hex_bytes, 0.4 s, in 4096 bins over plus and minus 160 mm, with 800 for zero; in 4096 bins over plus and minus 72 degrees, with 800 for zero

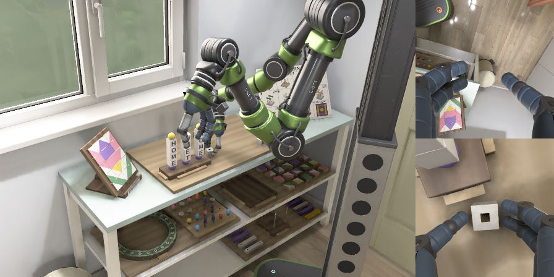R 43 1027 1709, -23 97 -12, -46 0 89, 41, tips 0 -30 145, 12 28 146, -12 29 146. L -17 577 1012, -6 100 -3, -62 -6 -79, 43, tips 0 30 146, 12 -30 146, -12 -29 146. Base. Camera 1075, 2 49 87, 100 -3 0

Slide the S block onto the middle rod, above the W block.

7FC80180F800800800C7E8008328008007D07FF8007CD7FF800800800800800800A91800800800800800800800800800800800800
